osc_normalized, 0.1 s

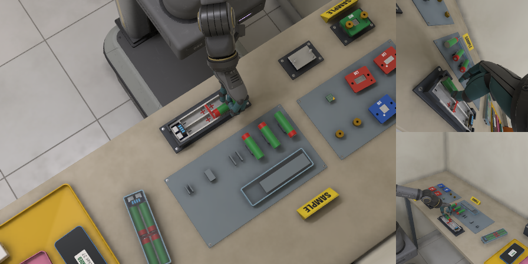R 410 -120 40, 6 -28 -96, 100 0 6, 16, tips 13 20 105, 13 59 106, 5 36 61. Base. Camera 704 -403 1230, -23 16 -96, 56 83 0

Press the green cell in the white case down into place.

[0.019, 0.003, -0.004, 0.010, -0.010, 0.010, 0.60, 0.000, 0.000, 0.000, 0.000, 0.000, 0.000, 0.000, 0.000, 0.000, 0.000, 0.000, 0.000]
